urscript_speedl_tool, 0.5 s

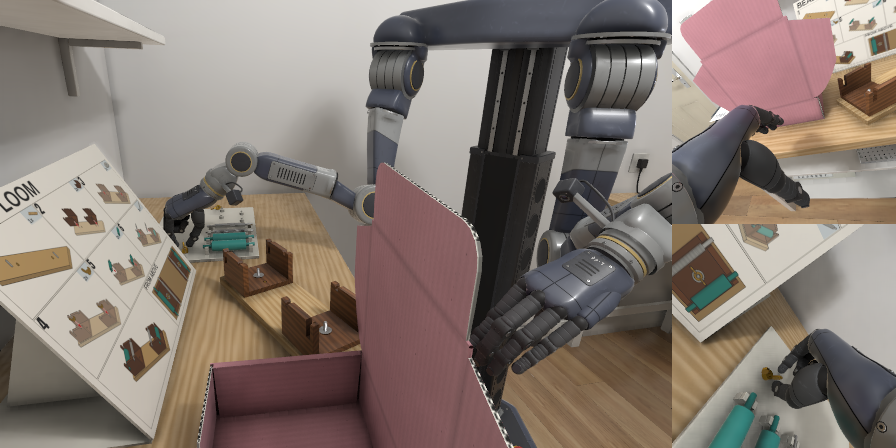R -335 361 844, -20 96 19, -92 -12 -39, 4, tips 15 33 124, 16 61 126, 6 44 74, -10 40 66, -22 39 60. L 209 284 395, -35 93 9, 82 25 52, 96, tips 15 12 123, 21 -106 124, 4 -106 125, -13 -107 122, -28 -104 102. Base. Camera 391, 1 34 94, 100 -3 0

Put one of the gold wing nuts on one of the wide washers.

speedl(in_tool([0.000, 0.000, 0.000, 0.00, 0.00, 0.00]), a=5) # right
rq_move(255) # right
set_thumb([0.000, 0.012, 0.000]) # right
set_index([0.002, -0.016, -0.002]) # right
set_middle([0.000, 0.000, 0.000]) # right
set_ring([0.000, 0.000, 0.000]) # right
set_little([0.000, 0.000, 0.000]) # right
speedl(in_tool([0.000, 0.000, 0.000, 0.00, 0.00, 0.00]), a=5) # left
rq_move(0) # left
set_thumb([0.000, 0.000, 0.000]) # left
set_index([0.000, 0.000, 0.000]) # left
set_middle([0.000, 0.000, 0.000]) # left
set_ring([0.000, 0.000, 0.000]) # left
set_little([0.000, 0.000, 0.000]) # left
set_base([0.000, 0.000, 0.000])
